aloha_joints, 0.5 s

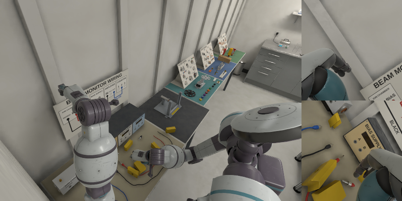R joints 29 10 -45 126 -20 -113 24, 509 -19 87, 3 -35 -94, 100 5 1, 69, tips 22 -3 153, 21 119 155, 9 54 93. L joints 77 25 -17 107 38 -91 17, 766 163 609, 51 -16 -85, -81 25 -53, 119, tips 21 14 152, 30 -130 154, 6 -130 154. Torso joints 554. Base. Camera 269 527 1113, 28 -72 -64, -90 -43 9
[1.339, 0.429, -0.290, 1.871, 0.664, -1.589, 0.298, 1.00, 0.021, 0.014, 0.152, 0.030, -0.130, 0.154, 0.006, -0.130, 0.154, 0.499, 0.167, -0.777, 2.202, -0.356, -1.979, 0.411, 0.58, 0.022, -0.003, 0.153, 0.021, 0.119, 0.155, 0.009, 0.054, 0.093, 0.554, 0.000, 0.000, 0.000]

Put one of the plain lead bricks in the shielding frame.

[1.341, 0.428, -0.291, 1.873, 0.662, -1.591, 0.299, 1.00, 0.021, 0.013, 0.152, 0.030, -0.130, 0.154, 0.006, -0.130, 0.154, 0.371, -0.185, -0.636, 1.957, -0.939, -2.014, 0.370, 0.58, 0.022, -0.003, 0.153, 0.021, 0.118, 0.154, 0.009, 0.054, 0.093, 0.553, 0.000, 0.000, 0.000]
